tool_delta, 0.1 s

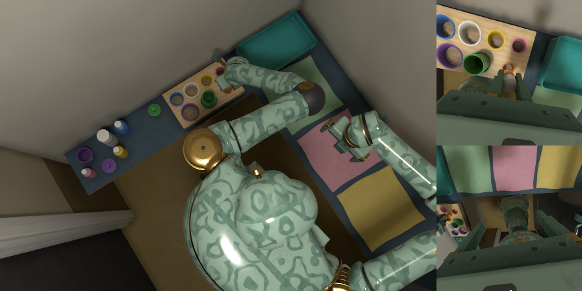R 358 1060 174, 0 100 0, 68 0 -73, 110. L 45 1343 459, -12 98 17, 84 0 54, 24. Base. Camera 1472, 1 99 16, 100 -1 0

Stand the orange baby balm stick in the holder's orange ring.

R500500500 L495500524500500500476
